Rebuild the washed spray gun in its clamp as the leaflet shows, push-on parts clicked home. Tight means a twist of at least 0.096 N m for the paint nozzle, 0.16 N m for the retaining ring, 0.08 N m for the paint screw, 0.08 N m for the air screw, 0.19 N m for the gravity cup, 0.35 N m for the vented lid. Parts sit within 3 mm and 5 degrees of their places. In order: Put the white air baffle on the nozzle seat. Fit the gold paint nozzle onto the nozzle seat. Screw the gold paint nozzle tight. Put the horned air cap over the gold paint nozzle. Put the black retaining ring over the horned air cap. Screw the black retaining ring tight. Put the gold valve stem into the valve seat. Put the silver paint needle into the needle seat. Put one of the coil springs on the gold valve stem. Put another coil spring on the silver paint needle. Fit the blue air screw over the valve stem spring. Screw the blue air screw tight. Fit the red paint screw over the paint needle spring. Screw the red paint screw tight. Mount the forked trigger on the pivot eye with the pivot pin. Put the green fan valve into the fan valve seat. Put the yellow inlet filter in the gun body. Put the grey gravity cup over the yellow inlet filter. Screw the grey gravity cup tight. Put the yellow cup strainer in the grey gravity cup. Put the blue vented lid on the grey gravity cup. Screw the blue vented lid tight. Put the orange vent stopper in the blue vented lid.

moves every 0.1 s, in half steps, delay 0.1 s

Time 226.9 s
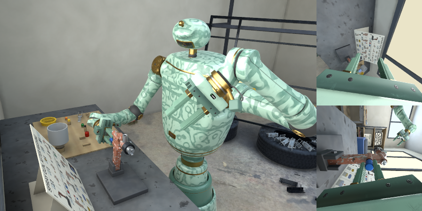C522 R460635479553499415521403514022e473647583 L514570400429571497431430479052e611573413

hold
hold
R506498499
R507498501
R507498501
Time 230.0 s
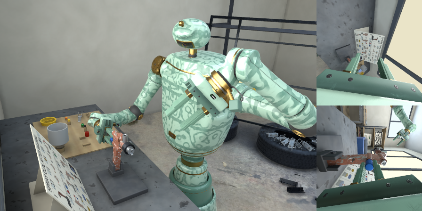C522 R460635479553499415516402511022e472646583 L514570400429571497431430479052e611573412

R505496497552500415500
R508496498553500413500
R506496499553498413500
R505496502552498414500e467476520
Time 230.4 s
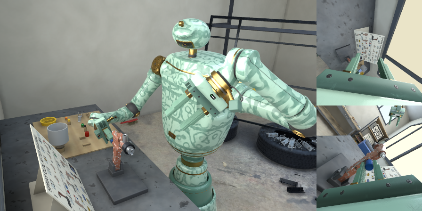C522 R461635478553500415456414473022e466643587 L514570399429571497431430479052e611573412

R504498500553498413500
R504498500553498413500
R502498499553500413500
R502498499553500413500e470472511
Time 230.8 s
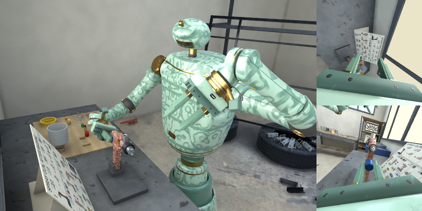C522 R461635478553500415418475449022e460638591 L514570400429571497431430479052e611573413

R499498498553500413500
R498498496553500413500e481482503
R498496496553500413500e494496497
R498496496553500413500e500502496
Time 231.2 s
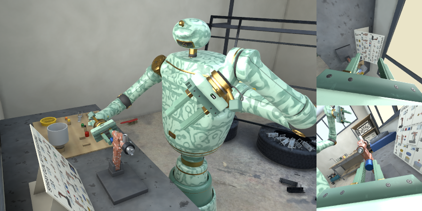C522 R461635478553500415427550454022e455633592 L514570400429571497431430479052e611573413

R498496496552500414500e501500497
R499494498552500414500e497498499
R501494497553500413500e500500500
R502496499553500413500e500502500
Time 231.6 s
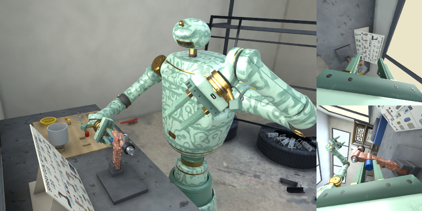C522 R461635477554500416477596486022e455633592 L514570400429571497431430479052e611573412

R502496499553502413500e503502501
R503498501552502414500e504504500
R504498500551500412500e504502498
R503500501552500414500e504504498
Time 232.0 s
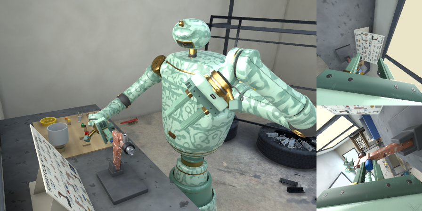C522 R461635477553500415541587526022e455633593 L514570399429571497431430479052e611573412

R503500501552500414500e502502499
R501500502553500413500e502502499
R501500502553500413500e504504500
R501500502553500413500e501502502
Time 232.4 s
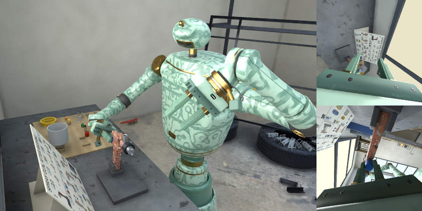C522 R461635477554499416581528551022e455633592 L514570399429571497431430479052e611573413

R500498504553500413500e499500503
R500498504550500419500e504504503
R498498508531500452500
R496498509509500484500
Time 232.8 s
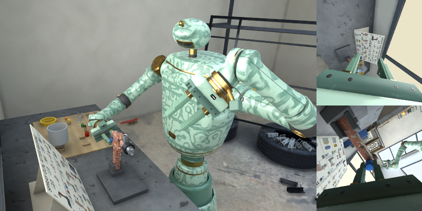C522 R461635478553499415577459549022e455633593 L514570399429571497431430479052e611573413

hold
R497498511
hold
hold
R498498505498500501510
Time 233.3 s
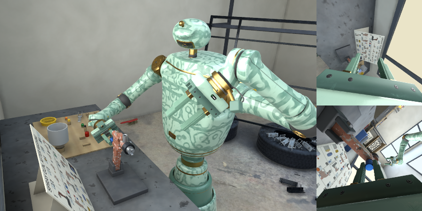C522 R461635478553499415575455548022e455633593 L514570399429571497431430479052e611573412

R501498502495500507500
R503500501475500538500
R501500497456500571500
R501500497449500584500
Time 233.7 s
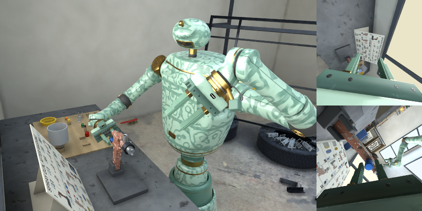C522 R461635478553499415582477552032e458636592 L514570400429571497431430479052e611573413

R500500500448500585500
R500498500446500585500
R500498500446500585500e536528479
R500500500448500585500
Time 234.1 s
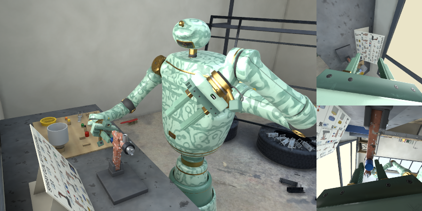C522 R461635477553499416572552545032e465642588 L514570400429571497431430479052e611573413

R502500499446500585500
R502498499446500585500
R500498500448502585500
R500498500446502585500
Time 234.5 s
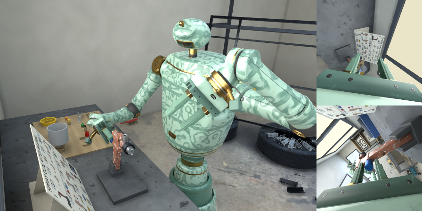C522 R461635477553499415522597513032e471646583 L514570399429571497431430479052e611573413

R502496499446500585500
R503498501447500587500e529512473
R503498501447500587500
R503498501448500585500
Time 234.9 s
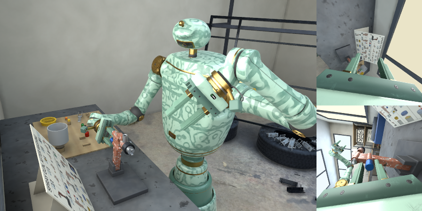C522 R461634477553499415458586473032e477649578 L514570399429571497431430479052e611573413

R501498502446500585500
R501498502446500585500e528508472
R503498501446500585500
R502500499448502585500
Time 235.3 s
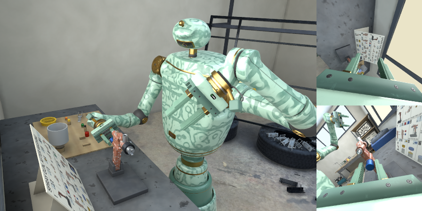C522 R461634478554499416419527448032e483650572 L514570399429571497431430479052e611573413

R503500501446502585500
R503500501446500585500e525502471
R503500501447500587500
R503500501446500585500
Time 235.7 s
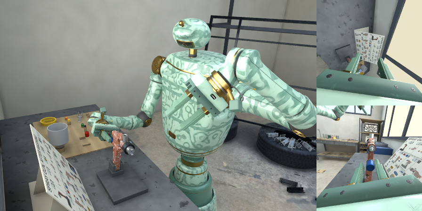C522 R461634478553499415426452454032e488651566 L514570399429571497431430479052e611573413

R503500501446500585500e521500471
R500500500446502585500
R500500500449502579468
R501500502470500550500
